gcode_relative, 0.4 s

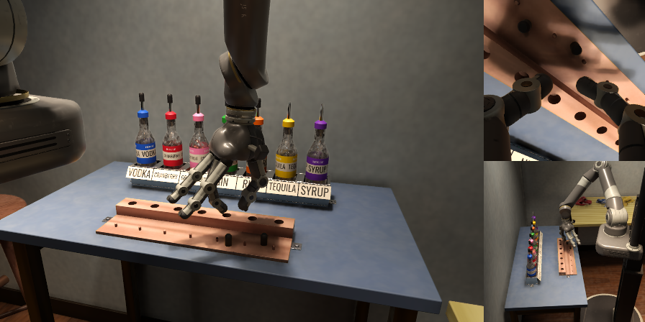R 422 -168 94, -6 5 -100, -83 56 8, 26, tips 0 -25 176, 30 115 165, 0 24 178, -30 123 158. Camera -139 -516 406, 82 48 -31, 51 -86 1

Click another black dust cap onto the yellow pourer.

G91 G1 X-24.9 Y-6.8 Z-25.5 A-0.3 B-0.2 C3.8 S25.7
